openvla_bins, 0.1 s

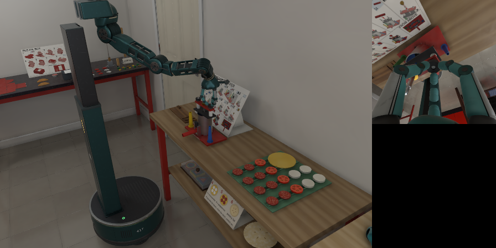R 139 -120 1661, 5 89 46, -55 41 -73, 22, tips 0 -20 153, 17 10 152, -16 9 152. Base. Camera 906, -5 -89 -46

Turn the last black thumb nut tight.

128 128 128 130 163 146 39 128 128 128 128 128 128 128 128 128 128 128 128
